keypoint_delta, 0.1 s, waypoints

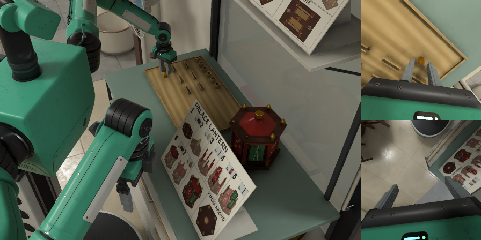R -110 756 562, 0 100 0, 31 0 95, 110. L -94 1179 1542, 0 100 0, -78 0 63, 30. Base. Camera 2064, -1 70 72, 100 2 0

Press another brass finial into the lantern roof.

R499500500501500500501500500 L500517499501501502501501501 B500500500
